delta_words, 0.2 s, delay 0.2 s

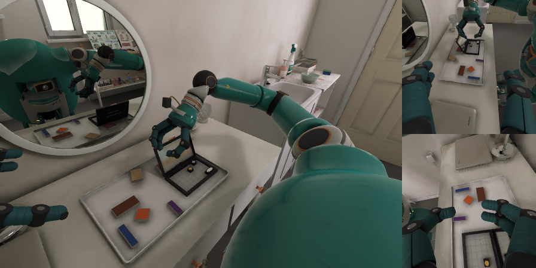R -95 316 411, -48 66 -58, -68 13 72, 42, tips 0 -31 130, 12 28 131, -12 28 131. L -238 210 191, 44 54 72, 82 8 -57, 126, tips 0 75 145, 12 -74 147, -12 -74 147. Base. Camera 1266, 2 52 85, 100 -4 0

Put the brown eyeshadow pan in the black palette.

R left 56 down 57 near 41 tipaway 21 ccw 3 tipright 17 close 2t500502500i500500500m500500500 L left 3 near 3 B500500500
